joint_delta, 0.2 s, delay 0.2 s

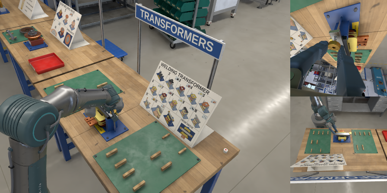R joints -29 11 112 37 32 -62, 492 346 152, 27 51 -81, -89 46 0, 30. Torso joints 35. Base. Camera 114 -413 929, 48 61 -63, 81 -59 4

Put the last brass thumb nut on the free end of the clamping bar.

R504499503510500488470 B500500500
